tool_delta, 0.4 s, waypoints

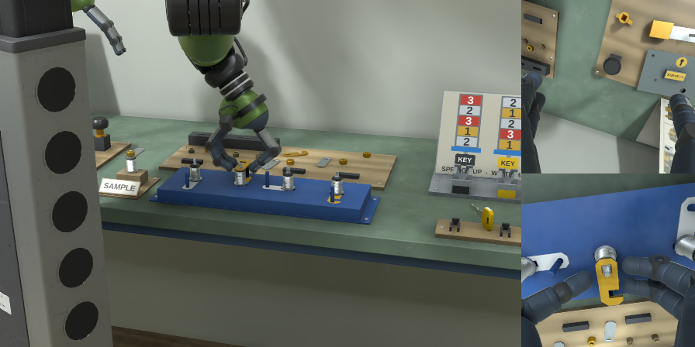R -42 509 1361, -5 100 2, -95 -6 31, 27, tips 0 -23 130, 12 21 131, -12 21 131. L -368 337 1613, 14 99 -2, -98 15 10, 126, tips 0 75 145, 12 -74 147, -12 -74 147. Base. Camera 552, -1 35 94, 100 1 0

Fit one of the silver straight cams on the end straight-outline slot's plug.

R435498476502500500499t500501500i500500500m500499500 L500500500 B500500500
